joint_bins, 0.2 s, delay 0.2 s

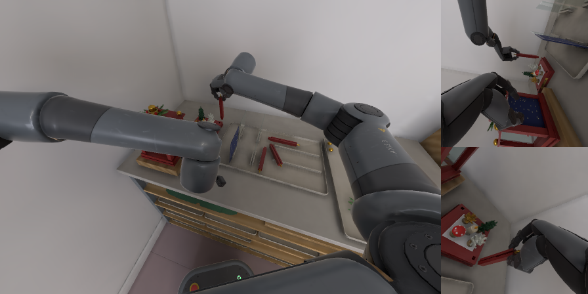R joints 73 51 -63 83 61 -49 3, 768 -135 173, 36 -19 -91, 70 71 13, 3, tips 16 32 123, 25 59 125, 6 45 63, -13 42 57. L joints 99 46 -85 127 -148 102 -114, 497 33 163, 56 50 -66, -82 45 -35, 17, tips 17 -23 124, 25 -69 125, 6 -44 75, -13 -40 67. Torso joints 540. Base. Camera 129 -15 515, 68 -13 -72, -18 -98 0

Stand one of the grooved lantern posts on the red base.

128 124 129 124 127 125 137 0 128 128 128 128 128 128 128 128 128 128 128 128 128 128 128 128 128 128 128 44 128 128 128 128 128 128 128 128 128 128 128 128 128 128 128 128
